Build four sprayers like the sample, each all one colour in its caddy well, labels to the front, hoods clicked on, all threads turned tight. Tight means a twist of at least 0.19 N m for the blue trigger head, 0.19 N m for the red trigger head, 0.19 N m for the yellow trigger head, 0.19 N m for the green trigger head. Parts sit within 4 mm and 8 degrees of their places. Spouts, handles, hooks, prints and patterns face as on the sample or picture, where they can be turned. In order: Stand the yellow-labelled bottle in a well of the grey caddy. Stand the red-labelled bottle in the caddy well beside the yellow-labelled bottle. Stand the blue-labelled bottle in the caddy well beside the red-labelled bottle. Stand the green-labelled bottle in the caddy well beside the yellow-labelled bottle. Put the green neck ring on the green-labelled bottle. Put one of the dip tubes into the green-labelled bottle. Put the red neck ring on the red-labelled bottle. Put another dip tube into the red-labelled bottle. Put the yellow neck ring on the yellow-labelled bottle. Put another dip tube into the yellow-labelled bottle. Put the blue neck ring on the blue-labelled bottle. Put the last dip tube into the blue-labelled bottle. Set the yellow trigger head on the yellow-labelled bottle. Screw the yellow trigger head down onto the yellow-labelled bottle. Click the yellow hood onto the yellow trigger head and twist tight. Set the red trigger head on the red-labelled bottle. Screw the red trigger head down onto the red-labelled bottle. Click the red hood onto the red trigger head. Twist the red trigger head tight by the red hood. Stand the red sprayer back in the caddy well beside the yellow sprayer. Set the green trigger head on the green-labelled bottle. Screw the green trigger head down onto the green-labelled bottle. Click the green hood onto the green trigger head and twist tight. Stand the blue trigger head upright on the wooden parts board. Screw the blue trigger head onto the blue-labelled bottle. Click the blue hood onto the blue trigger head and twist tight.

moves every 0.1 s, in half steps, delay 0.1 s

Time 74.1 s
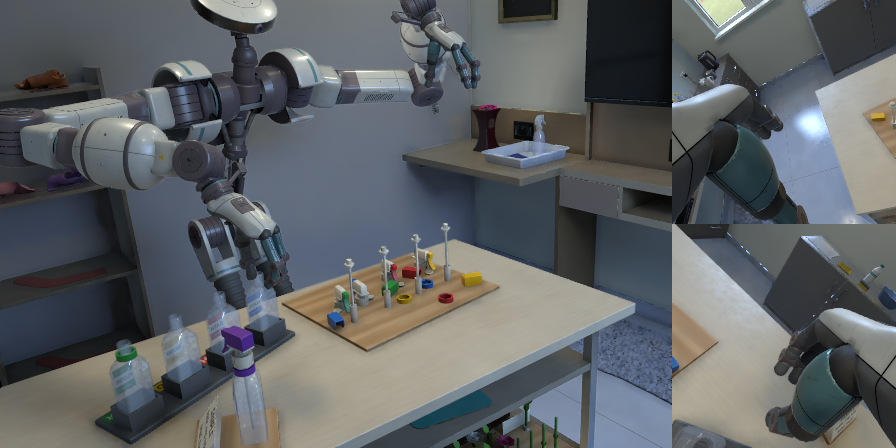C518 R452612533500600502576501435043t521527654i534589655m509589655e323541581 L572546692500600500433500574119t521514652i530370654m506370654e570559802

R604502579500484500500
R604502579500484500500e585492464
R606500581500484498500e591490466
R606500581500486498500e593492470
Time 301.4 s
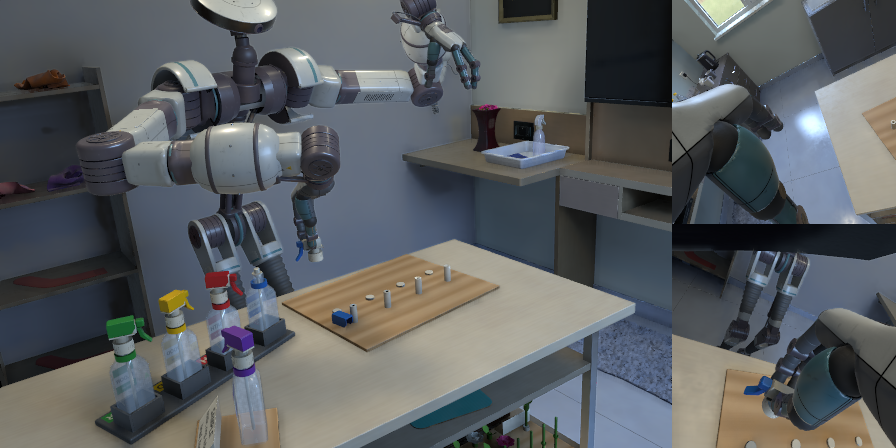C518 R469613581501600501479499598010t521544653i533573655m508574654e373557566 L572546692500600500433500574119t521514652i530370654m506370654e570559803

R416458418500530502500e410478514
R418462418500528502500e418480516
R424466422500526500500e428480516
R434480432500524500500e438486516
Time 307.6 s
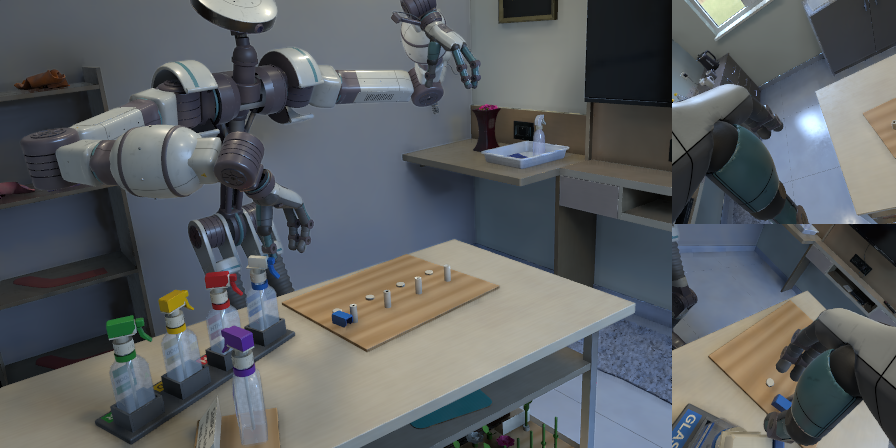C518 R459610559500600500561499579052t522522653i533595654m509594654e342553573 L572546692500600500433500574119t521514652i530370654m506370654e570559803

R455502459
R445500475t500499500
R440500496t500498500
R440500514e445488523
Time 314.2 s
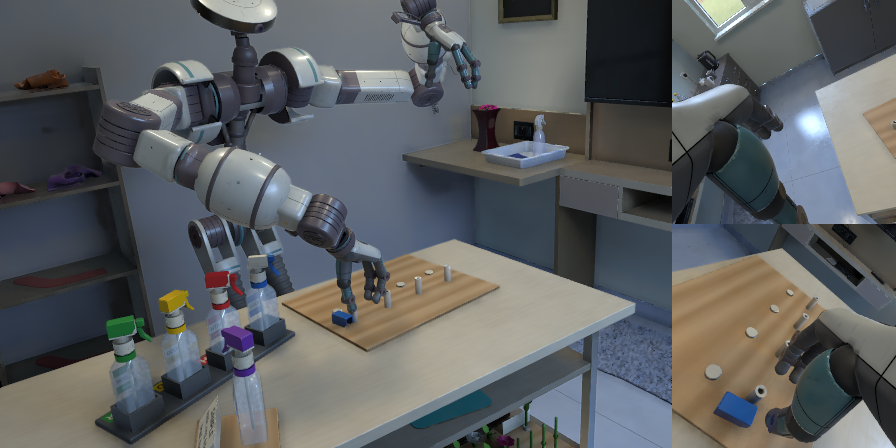C518 R498646561500600501571499570044t522526653i534590654m509590654e386544565 L572546692500600500433500574119t521514652i530370654m506370654e570559802

hold
hold
hold
R500514500
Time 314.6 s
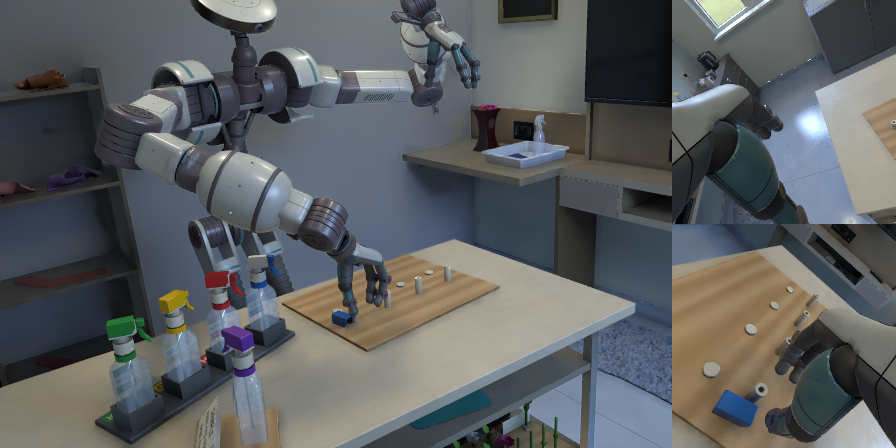C518 R499647562501600500572499570044t522526653i534590654m509590654e386544565 L572546692500600500433500574119t521514652i530370654m506370654e570559802

R500528500
R498532502
R496522502e504506500
R492512506
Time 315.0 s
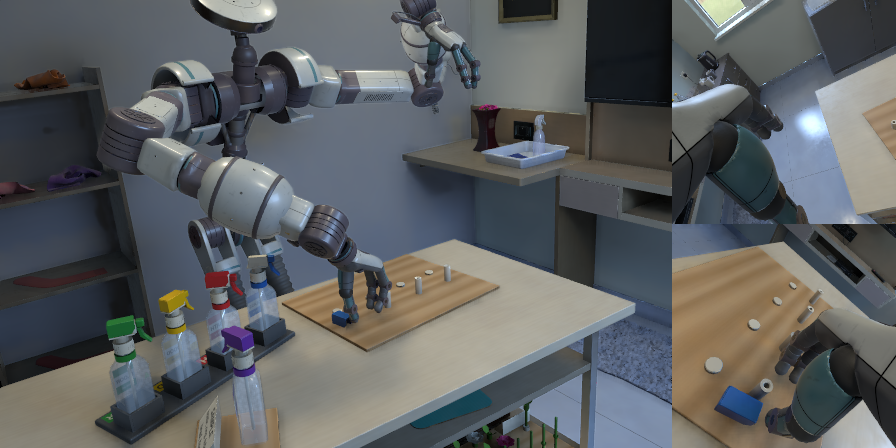C518 R499651562501600500572499570044t522526653i534590654m509590654e386547565 L572546692500600500433500574119t521514652i530370654m506370654e570559802

R490504510
R486502514
R484500518
R484500518
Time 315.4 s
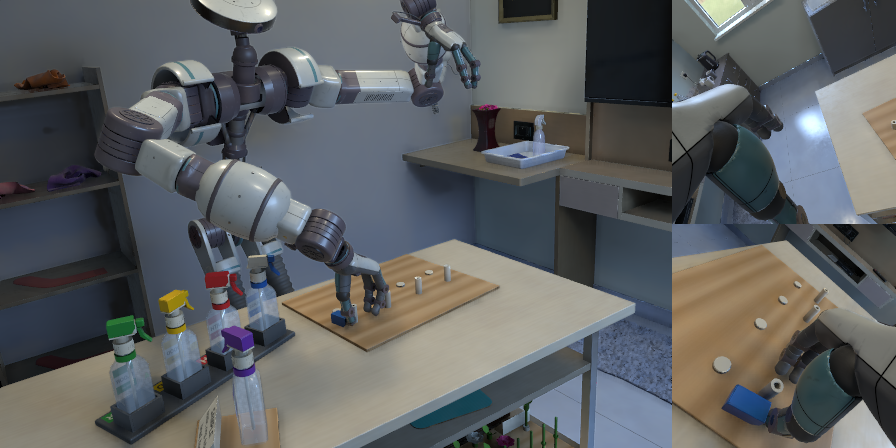C518 R496653564501600500572499570044t522526653i534590654m509590654e385547565 L572546692500600500433500574119t521514652i530370654m506370654e570559802

R486500516
R488500512
R490500510
R494498504
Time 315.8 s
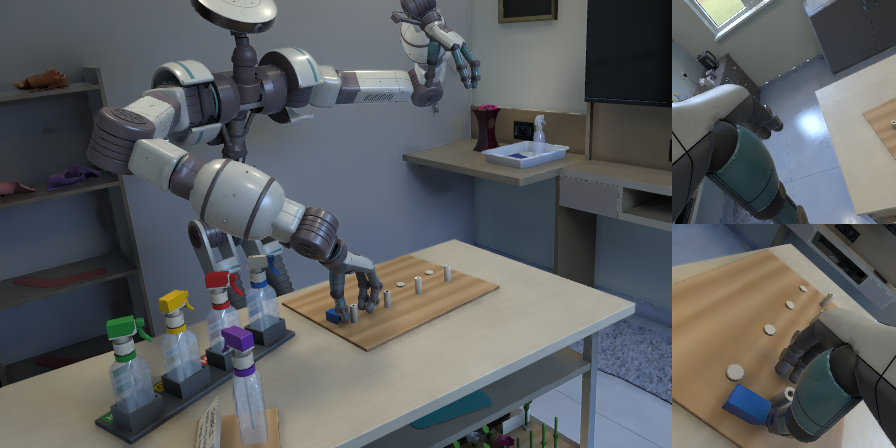C518 R493653567501600500572499570044t522526653i534590654m509590654e381546565 L572546692500600500433500574119t521514652i530370654m506370654e570559802

R500492500e502488500
R502482498
R502472498
R498472502
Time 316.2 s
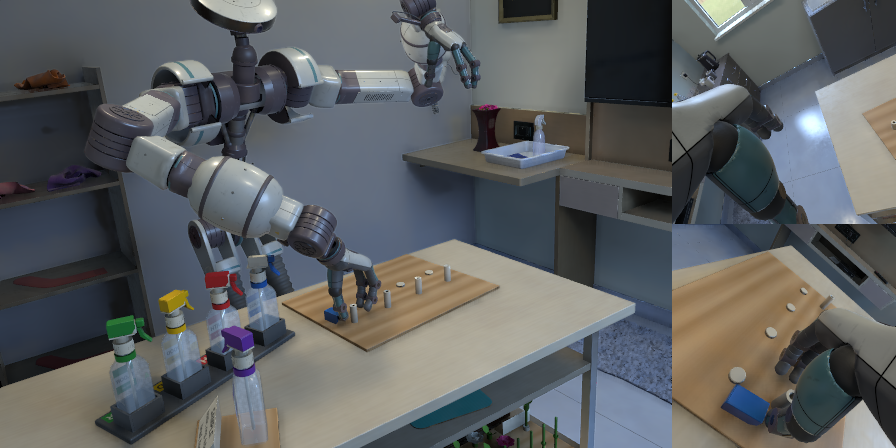C518 R493651567501600500572499570044t522526653i534590654m509590654e381544565 L572546692500600500433500574119t521514652i530370654m506370654e570559802

R492476506
R476488505
R462496501
R454500499e460492503
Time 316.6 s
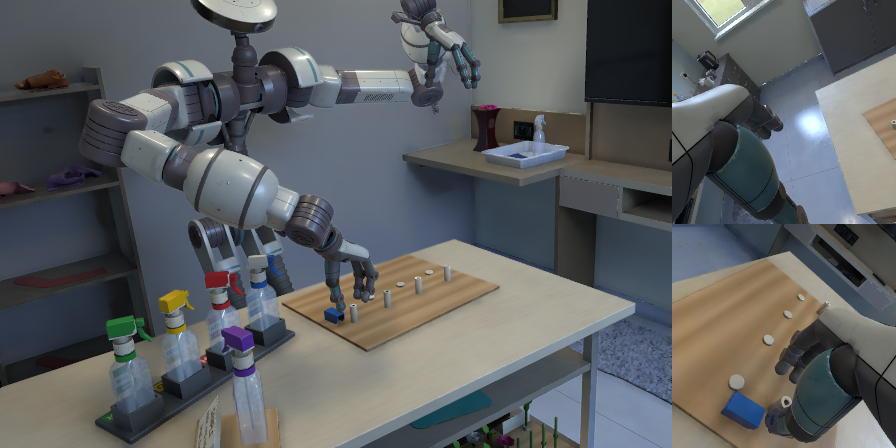C518 R491646568501600500572499570044t522526653i534590654m509590654e377542565 L572546692500600500433500574119t521514652i530370654m506370654e570559802

R456500497
R468500499
R480502501
hold
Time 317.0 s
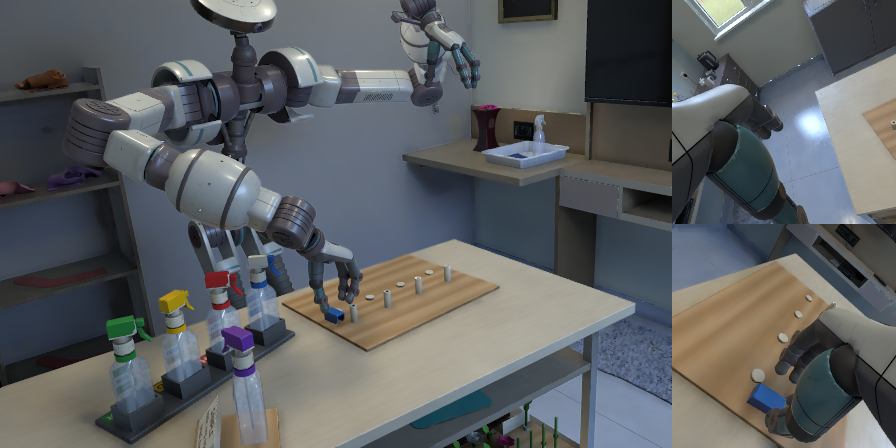C518 R482646568501600500572499570044t522526653i534590654m509590654e369541566 L572546692500600500433500574119t521514652i530370654m506370654e570559803

R498500500
hold
hold
R502514498500504500500t500503500i500499500m500499500
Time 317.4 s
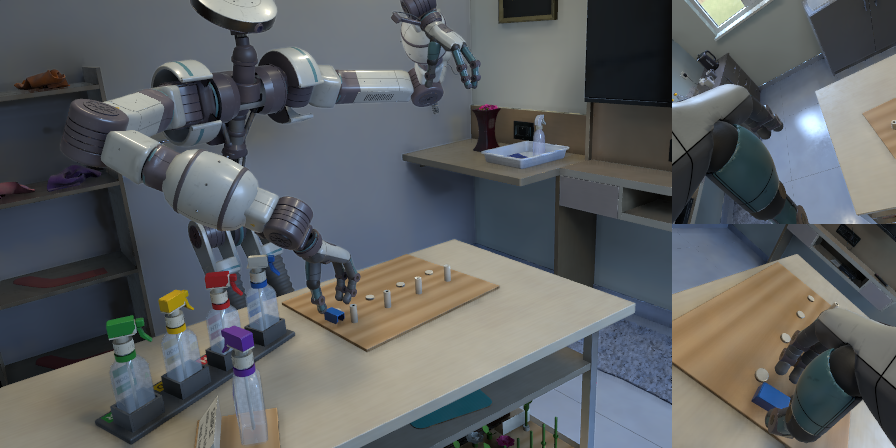C518 R481646568501600500572499570044t522526653i534590654m509590654e368541566 L572546692500600500433500574119t521514652i530370654m506370654e570559803

R506526496500508502500t500502500i500500501m500500501
R506532496500508502500t500507499i500497500m500498500
R504528496500506500500t500501500i500499500m500499500
R502520498t500502500i500498500m500498500e508504498
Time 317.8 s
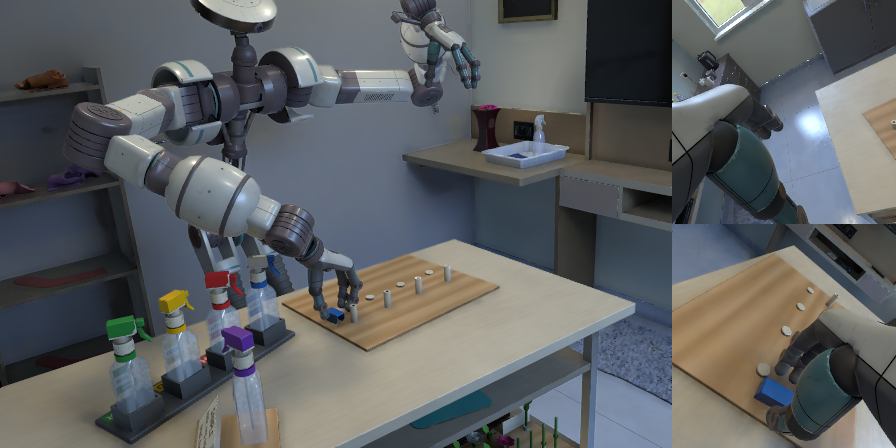C518 R482651567500600500575500566039t522530653i533589655m509589654e370543566 L572546692500600500433500574119t521514652i530370654m506370654e570559803

R500512500t500498500e508500498
hold
hold
hold
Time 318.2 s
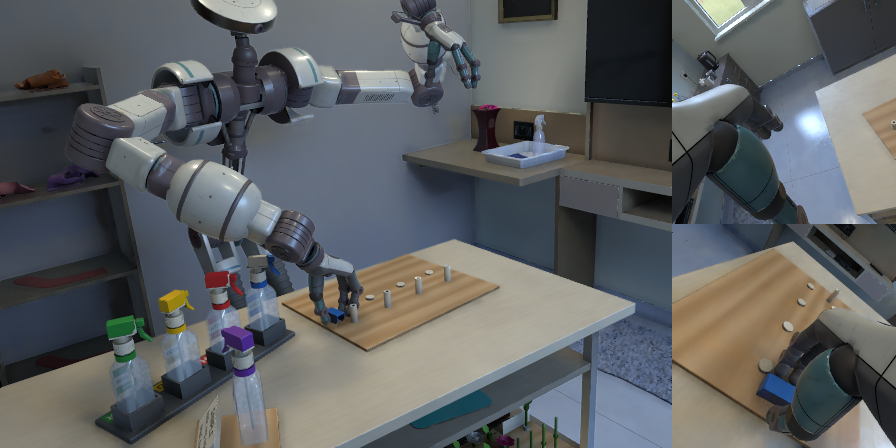C518 R482654567500600500575499566039t522529653i533588655m509588655e371544566 L572546692500600500433500574119t521514652i530370654m506370654e570559802

R500502500
Rt500501500i500497500m500498500
Rt500505500i500494500m500494500
R502500500498500498500t500508500i500491500m500491500
Rt500510501i500490500m500490500
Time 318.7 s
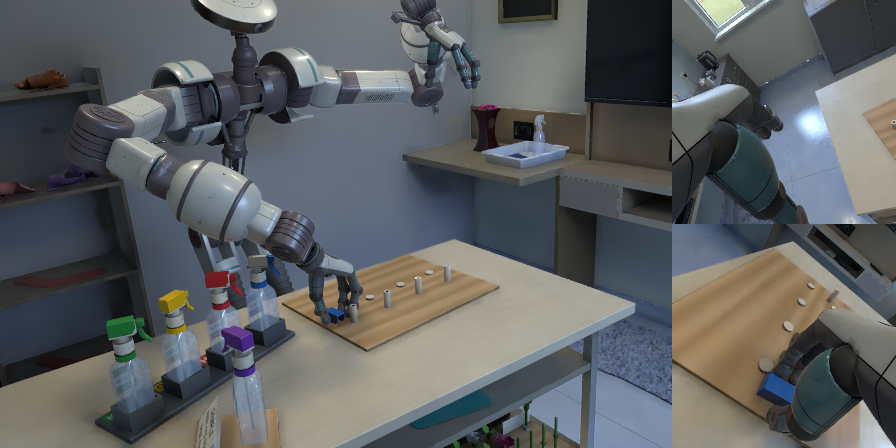C518 R482654567500600500575499566035t522530653i533585655m509585655e371544566 L572546692500600500433500574119t521514652i530370654m506370654e570559802

Rt500510501m500495500
Rt499500500i500494500
Rt501510496i499493497m500494497
Rt502521492i498489495m499489495
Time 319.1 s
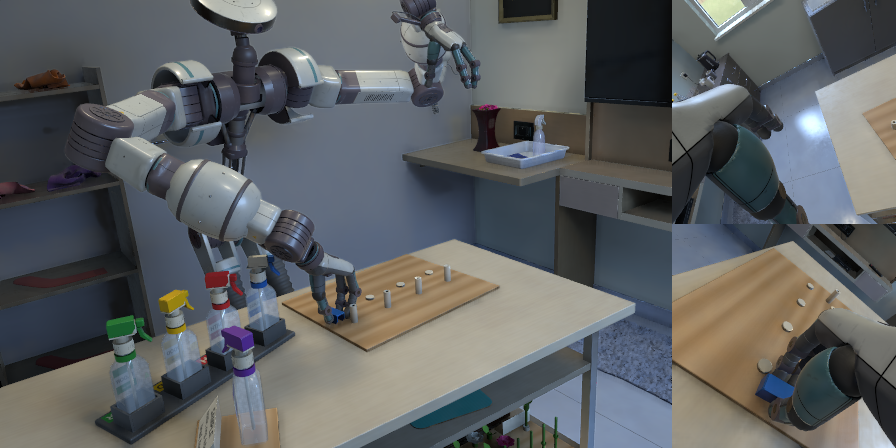C518 R482654567501600500575499566021t521537654i534577656m509578655e370544566 L572546692500600500433500574119t521514652i530370654m506370654e570559802

Rt503527491i498489496m499488495
R500496500t504530489i498486495m499486494
R500478500t504530489i498485495
R500454500t504531488i498483494m499485493
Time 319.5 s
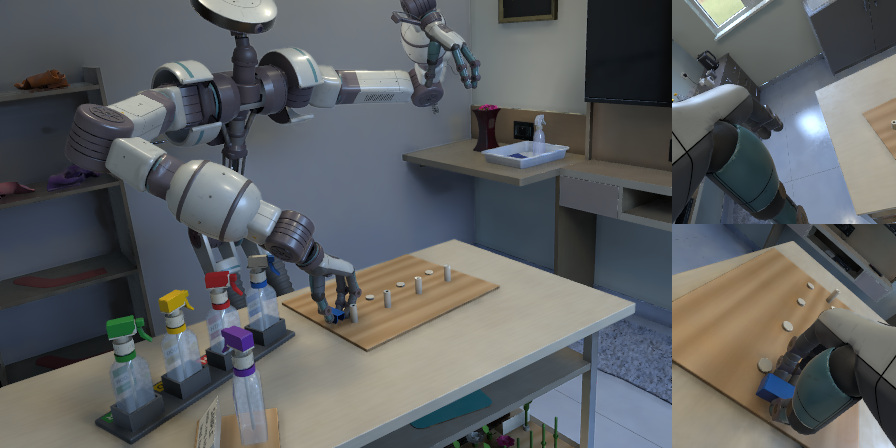C518 R482654567501600500575499566018t521538653i534576655m509576654e370544566 L572546692500600500433500574119t521514652i530370654m506370654e570559802

R500428500i497483494e482464504
R494408500502496500500e476452505
R486392494502490500500e470452507
R472390491502484502500e468462507
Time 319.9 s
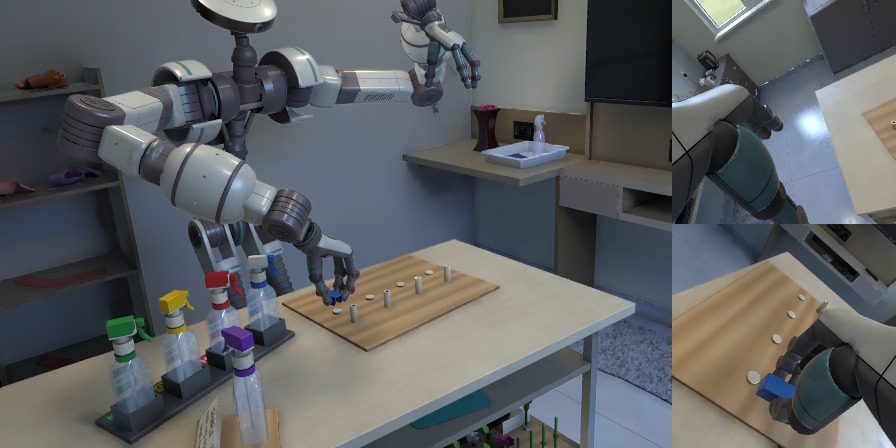C518 R482640567502600500575499566017t522539653i533576655m508576654e366537566 L572546692500600500433500574119t521514652i530370654m506370654e570559802

R460388485500476502500t503530489e464466509
R448394481500468502500e466472509
R437404476502460500500e470476509
R427418474502454502500e476482507
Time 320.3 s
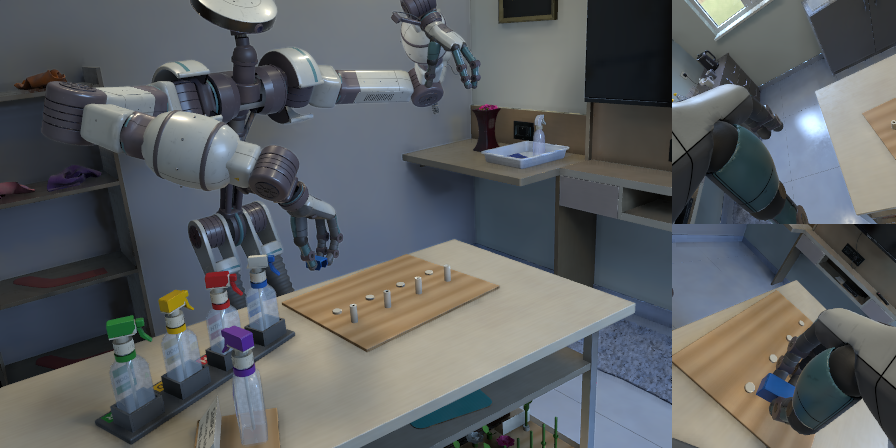C518 R474617564502600500563499578018t521539653i533576655m508576654e358530568 L572546692500600500433500574119t521514652i530370654m506370654e570559802

R419430470502450502500t503529489i498484494m500485494e478484507
R415446470502446504500e484488506
R421466470502448502500e490492504
R429488474502454504500e494500502
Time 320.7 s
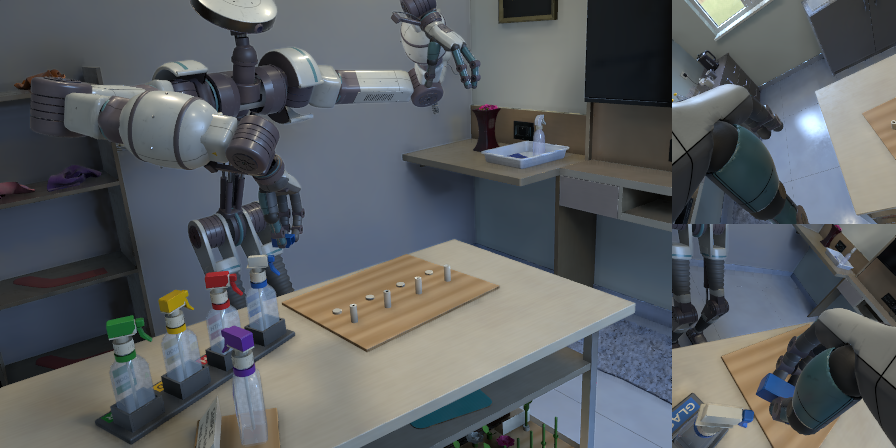C518 R458602559503600501532499595018t521539653i534576655m510577654e352526570 L572546692500600500433500574119t521514652i530370654m506370654e570559802

R447510479500468504500t503528490i498484495e498504500
R466524487500478504500
R484520496
R496506498500496502500t503527491i497485495m498486494
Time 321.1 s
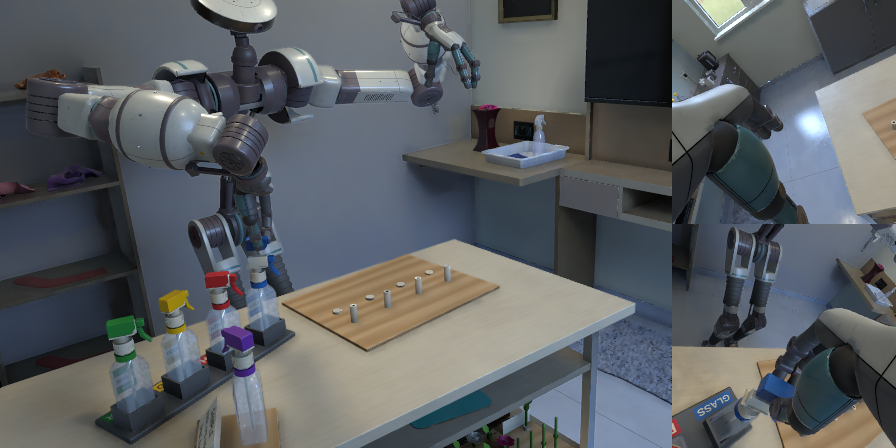C518 R446602555502600501508499600018t521538653i535576655m510577654e350527571 L572546692500600500433500574119t521514652i530370654m506370654e570559802

Rt503526491i497486495
hold
R500502500t503525491m499487494
R500506500498500502500
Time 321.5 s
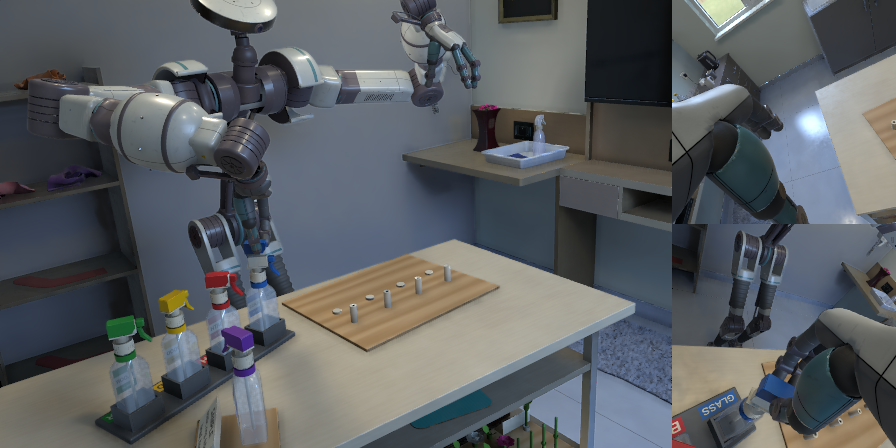C518 R446603555501600501506499600018t521538653i534576655m509576654e351528570 L572546692500600500433500574119t521514652i530370654m506370654e570559802

R500510500498500504500
R500512502498500504500t504527491
R500512502
R500512500
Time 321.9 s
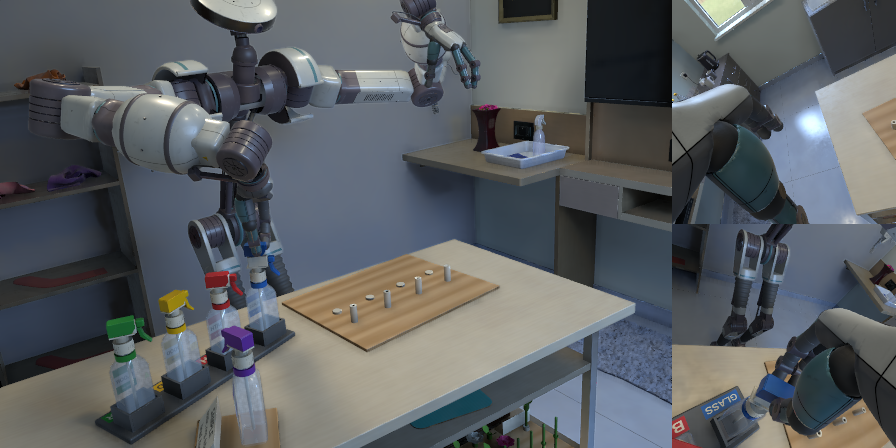C518 R446605555499600500506500600018t521538653i534575655m509576654e352528570 L572546692500600500433500574119t521514652i530370654m506370654e570559802

R500512500
R500512500
R500512500
R500512500
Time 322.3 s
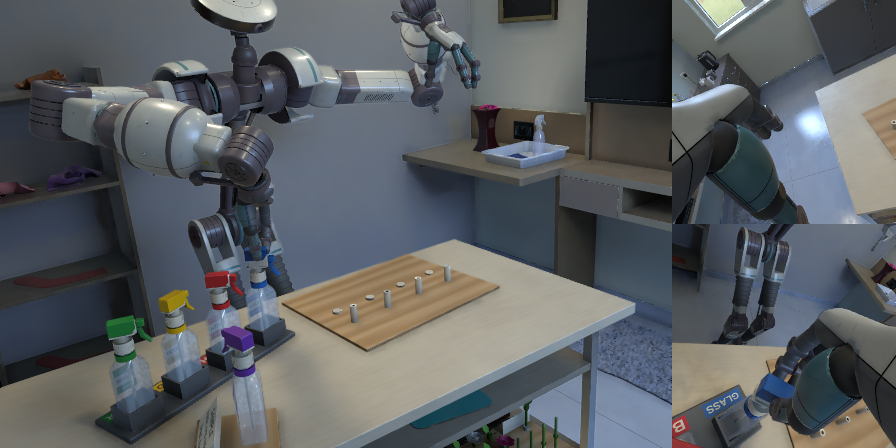C518 R446607555499600500506500600018t522538653i534575655m509576654e352529570 L572546692500600500433500574119t521514652i530370654m506370654e570559802

R500510500
R500510500
R500510500
R498512500
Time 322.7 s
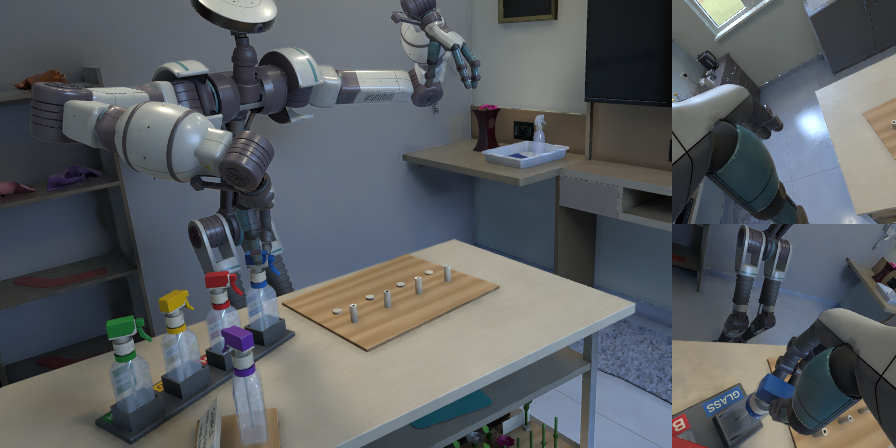C518 R446610555499600500506500600018t522538653i534575655m509576654e352530570 L572546692500600500433500574119t521514652i530370654m506370654e570559802

R498510500
R500500500
hold
hold
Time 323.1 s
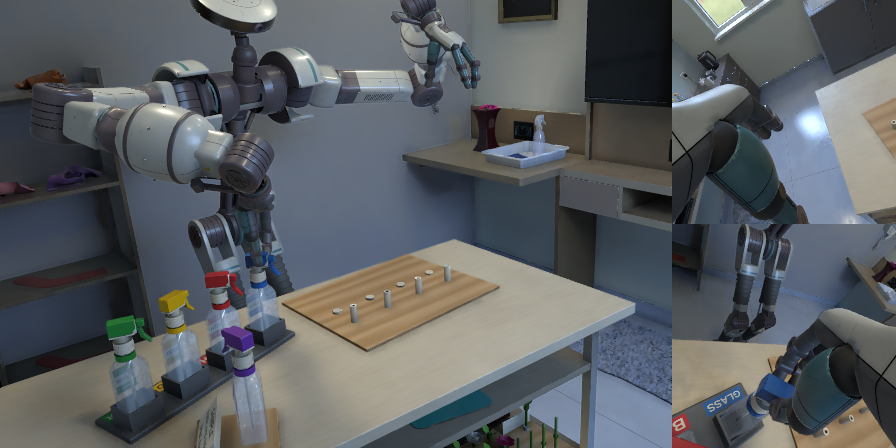C518 R446610555499600500506500600018t522538653i534575655m509576654e352530570 L572546692500600500433500574119t521514652i530370654m506370654e570559802

hold
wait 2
R500502498t504528490i497485495m499487495
R500508498
R498514500
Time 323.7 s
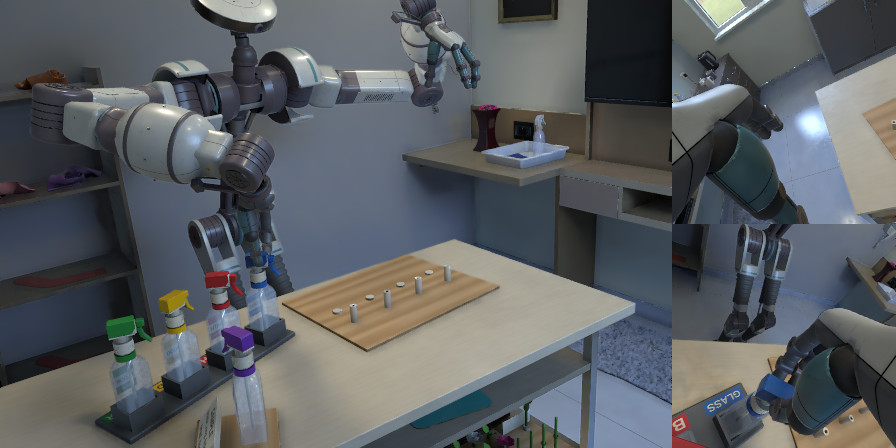C518 R446610555499600500506500600018t522538653i534575655m509576654e352530570 L572546692500600500433500574119t521514652i530370654m506370654e570559802

R498518500
R498524498
R498526498
R498528498
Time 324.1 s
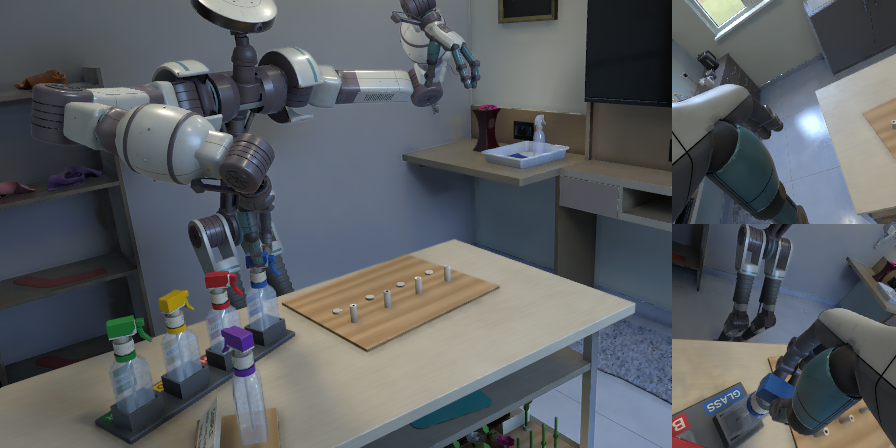C518 R446611555499600500506500600017t522538653i534575655m509576654e353531570 L572546692500600500433500574119t521514652i530370654m506370654e570559802

R498528498t503529490m499487495
R498530498t503530489m499486494
Rt503531489i498485494
hold
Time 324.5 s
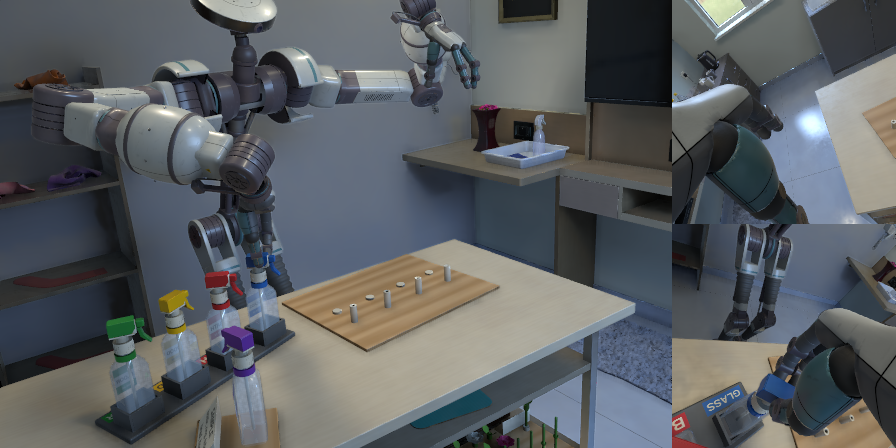C518 R446611555499600499506501600017t521537653i533574654m509575653e353531570 L572546693500600500433500574119t521514652i530370654m506370654e570559802

Rt504532489
hold
R498524496
R498516496500508502500
R498510496500518502500
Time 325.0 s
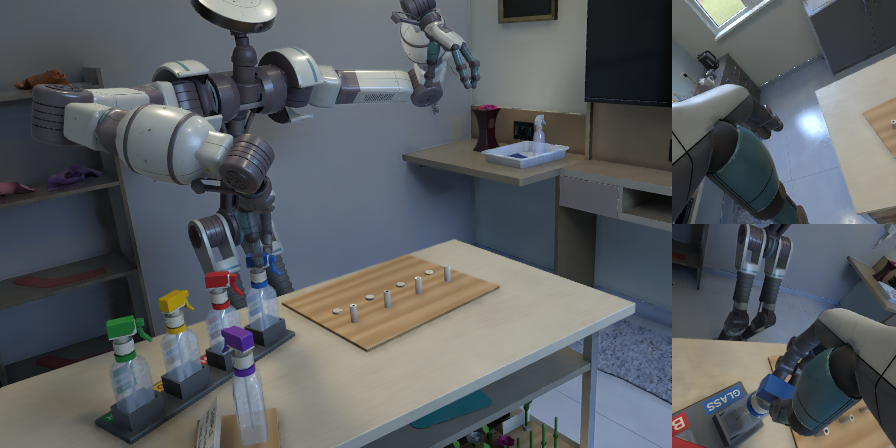C518 R446611555499600499506501600017t521537653i534574654m509575653e352531570 L572546693500600500433500574119t521514652i530370654m506370654e570559802

R498508496502528500500
R498504494502536498500
R498504494500540500500
R500504496500540500500
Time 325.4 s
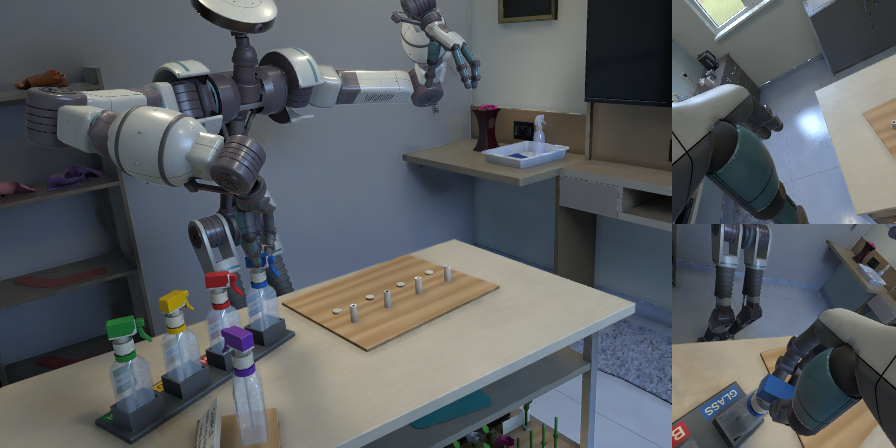C518 R446611554499600500524500597017t521537653i534574654m509575654e348532571 L572546692500600500433500574119t521514652i530370654m506370654e570559802

R500504496500540500500
R500504496500540500500
R498504496500540498500
R498504496500540498500
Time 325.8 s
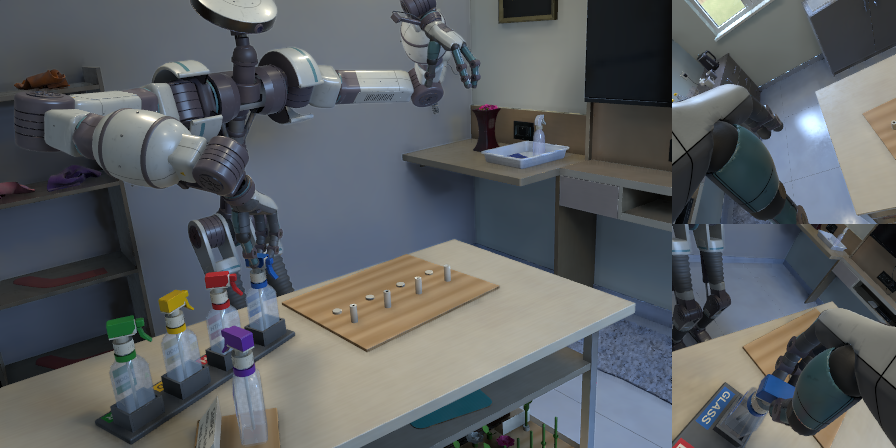C518 R446611554498600500551501586017t521537653i534574654m509575654e340534573 L572546692500600500433500574119t521514652i530370654m506370654e570559802

R496502496500540500500
R498504496500540500500
R498504496500542498500
R498504496500542498500
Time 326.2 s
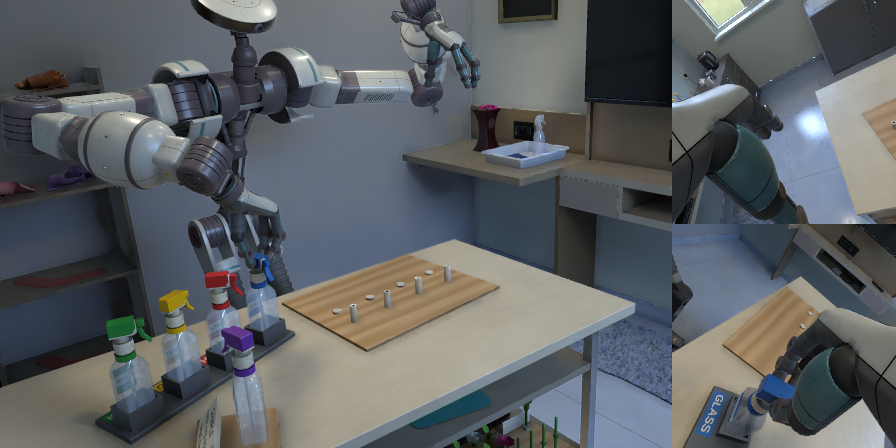C518 R446611553498600501573501568017t521537653i534574654m509575654e332535577 L572546692500600500433500574119t521514652i530370654m506370654e570559802

R496504498500540500500
R496504498500540500500
R498502498500540500500
R498504498500540500500
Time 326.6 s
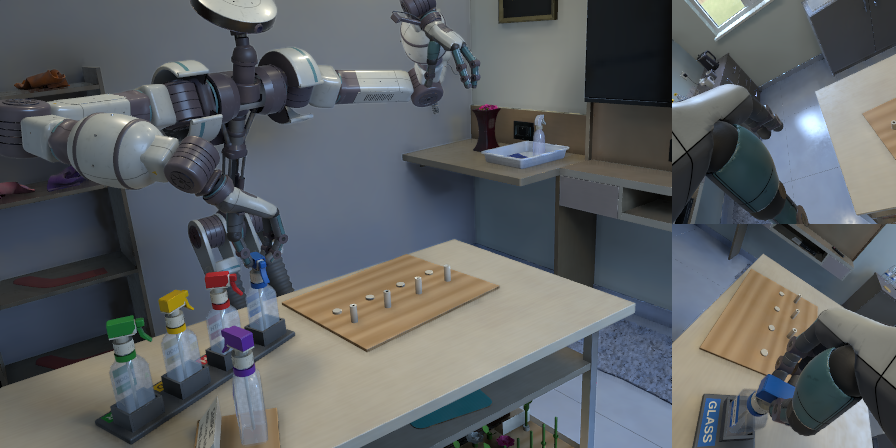C518 R445611552499600501590501544017t521537653i534574654m509575654e324537580 L572546692500600500433500574119t521514652i530370654m506370654e570559802

R496504498500540498500
R496504498500540498500
R496504498500540500500
R498504498500540500500
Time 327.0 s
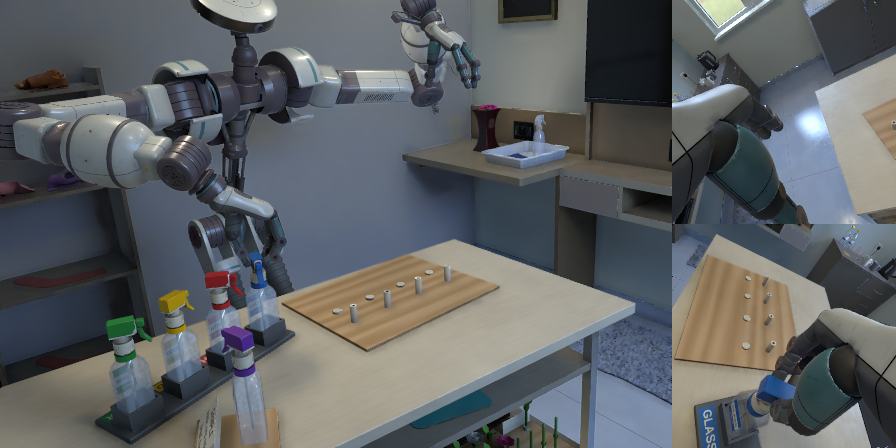C518 R445611552499600502599500517018t520538653i534574654m509576654e318538584 L572546692500600500433500574119t521514652i530370654m506370654e570559802

R496504498500540500500
R496504498500540500500t508531489i497488496m498483493
R496504498500540500500
R496504498500538500500t512530490
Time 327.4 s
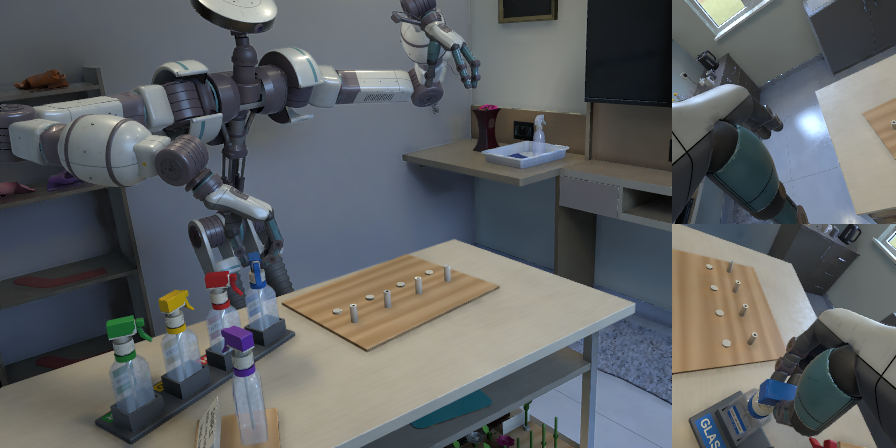C518 R444611552500600503599501489017t515537652i534572653m510578654e313540587 L572546692500600500433500574119t521514652i530370654m506370654e570559802

R496504498500530500500
R498504498500520500500t515530490i499491497m499482493
R498504498500516502500
R500500498500496500500
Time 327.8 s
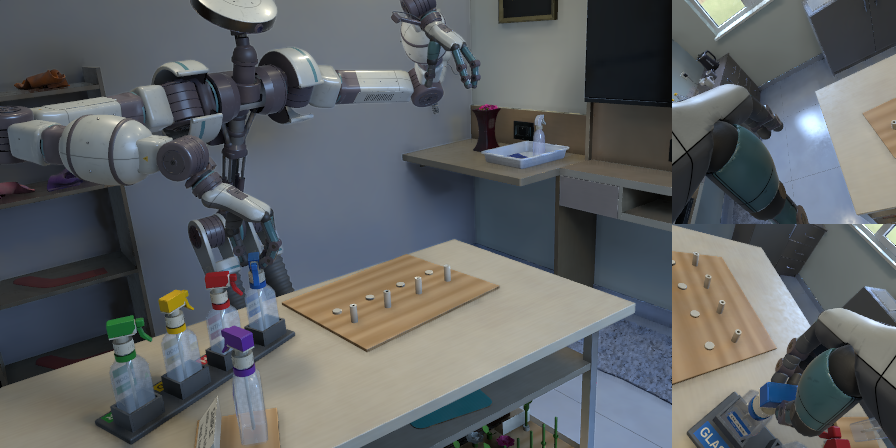C518 R444611552501600503596500470017t513537652i533570653m510579654e311541589 L572546692500600500433500574119t521514652i530370654m506370654e570559802

Rt517529490i498492497m497482493
Rt517530490m497480492
R500502500
hold
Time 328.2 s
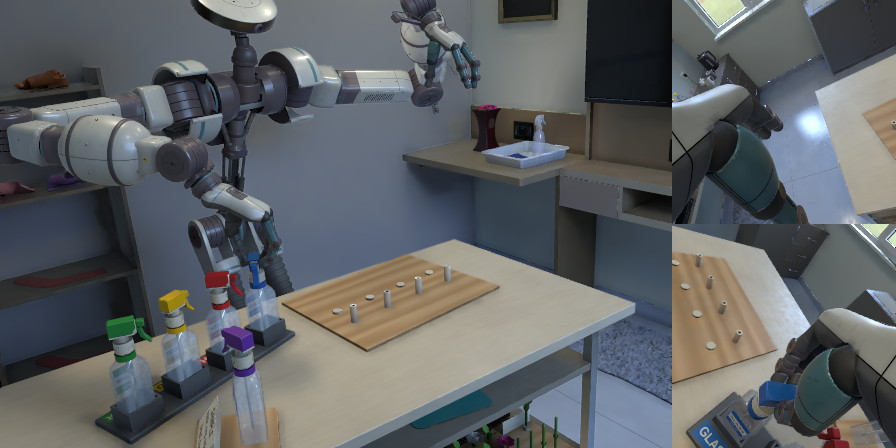C518 R444611552501600502596500473018t515537652i533571654m510579654e311541589 L572546692500600500433500574119t521514652i530370654m506370654e570559802

R500502500500500502500t509515496i499496498m498490496
R500502498500494500500t499500500i501500500m499500500
R500500498500492500500t500499500i500501500m500501500
R500500500502490500500
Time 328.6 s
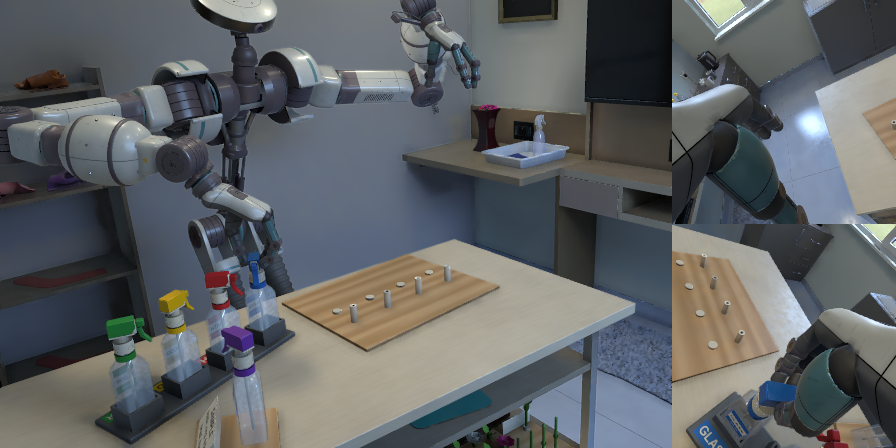C518 R444611552501600502597499477020t514535653i534572654m510579654e311541589 L572546692500600500433500574119t521514652i530370654m506370654e570559802

R500502500502488500500t501500500i499501500m500501500
R500502500500488500500t501500500i500501500m500501500
R500500500500492500500t501496500i500505500m500505500
R500500500500496500500t504492500i500513500m500508500
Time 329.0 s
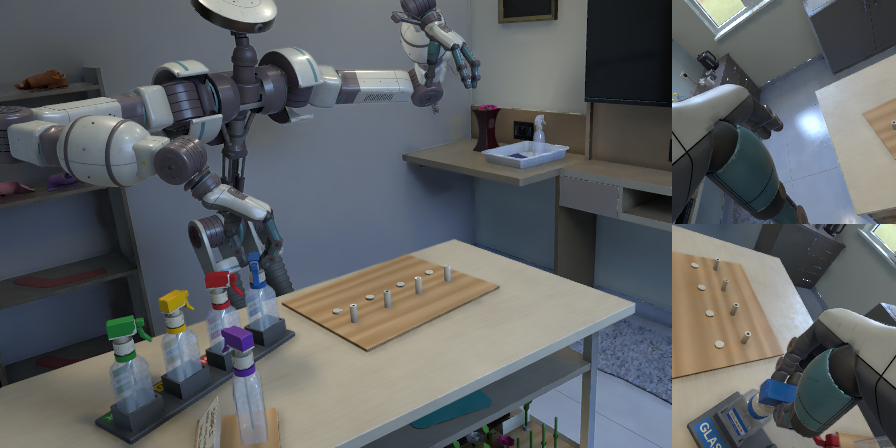C518 R444611552501600503599499485023t515534653i533574654m510581654e312541588 L572546692500600500433500574119t521514652i530370654m506370654e570559802

R500486500t505491500i500516500m499510500
R498462500500500502500t504491500i500514500m499510500
R498432508500498502500t503491500i500511500m499510500
R497408526500492500500t502490500i500510500m500510500
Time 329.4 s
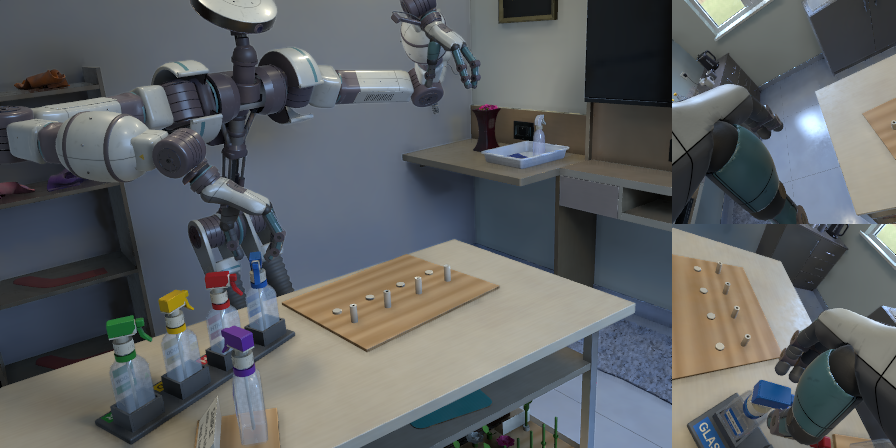C518 R443605552500600502599500486048t520524653i533591654m509593654e312540588 L572546692500600500433500574119t521514652i530370654m506370654e570559802

R495402548498488500500
R492410568498482500500m500502500
R490434568498482500500
R489462556500484500500
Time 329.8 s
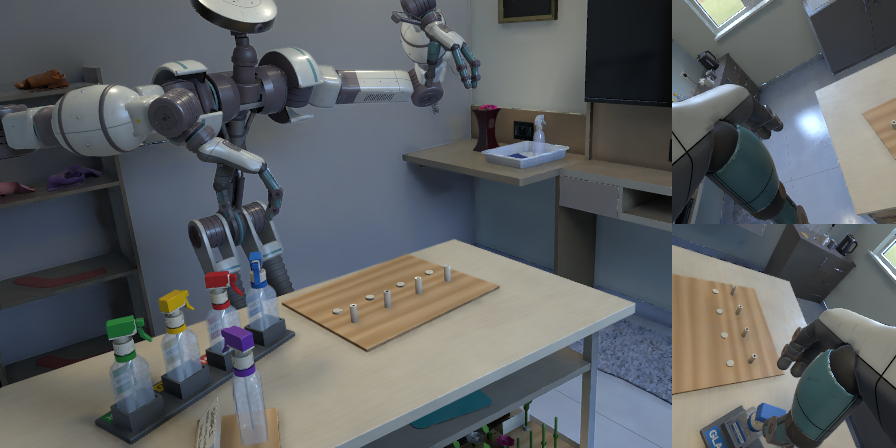C518 R442586563501600501600499496064t521516653i533600654m509601655e309539591 L572546692500600500433500574119t521514652i530370654m506370654e570559802

R491486536500490502500
hold
R500502502
hold
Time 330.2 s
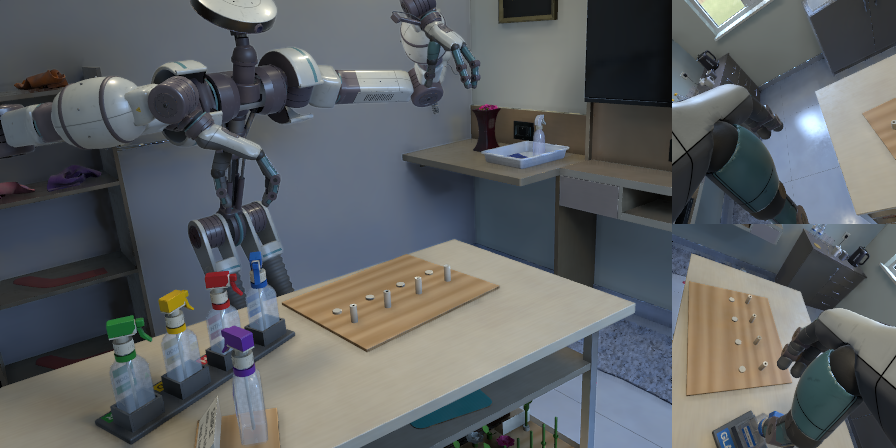C518 R441583569500600500600500502064t521515653i533600654m509600655e306539592 L572546692500600500433500574119t521514652i530370654m506370654e570559802

hold
hold
hold
hold
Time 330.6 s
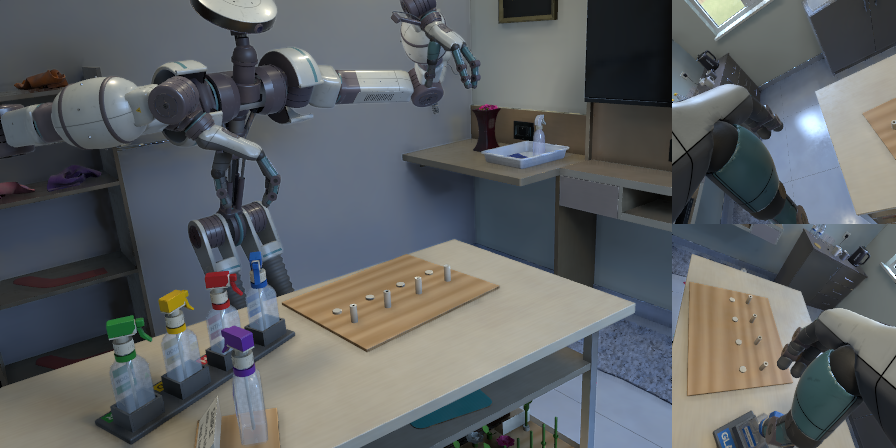C518 R441583569500600500600500502064t521515653i533600654m509600655e307539592 L572546692500600500433500574119t521514652i530370654m506370654e570559802

R500500500
hold
hold
hold
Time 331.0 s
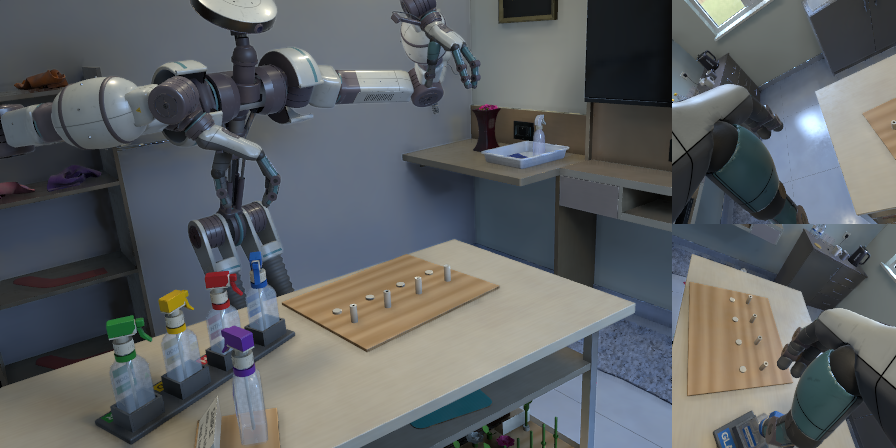C518 R441583569500600500600500502064t521515653i533600654m509600655e307539592 L572546692500600500433500574119t521514652i530370654m506370654e570559802

done
